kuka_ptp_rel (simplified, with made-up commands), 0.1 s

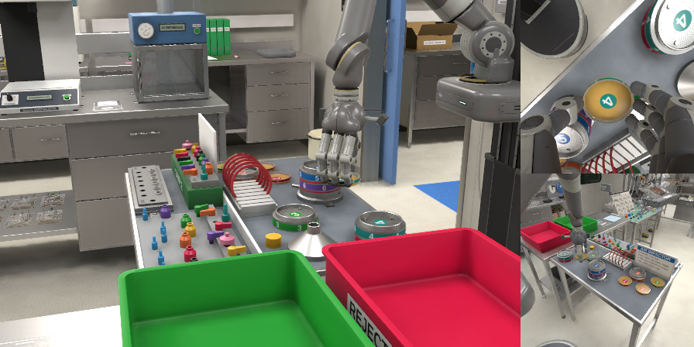R joints 15 43 45 113 -58 48 -6, 524 189 110, 2 2 -100, 62 78 3, 78, tips 0 -49 176, 30 44 178, 0 52 178, -30 43 178. Torso joints 885. Base. Camera 962 1497 539, -17 -94 -30, -98 18 -1

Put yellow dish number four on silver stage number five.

PTP_REL {A1 3.07, A2 -1.36, A3 1.12, A4 0.68, A5 0.76, A6 1.02, A7 0.39}
GRIP(62.7)
SET_torso({t1 -1.5})
